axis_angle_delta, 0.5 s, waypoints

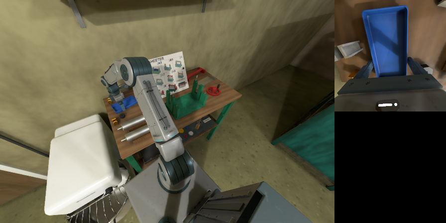R 660 18 20, 0 0 -100, -100 -4 0, 98. Base. Head -38 50. Camera -16 102 635, 51 -40 -76, -62 -78 0

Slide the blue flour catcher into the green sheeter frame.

position: 0.0 0.0 0.0; rotation: 0.00 0.03 1.00 0.1; gripper: 9.1
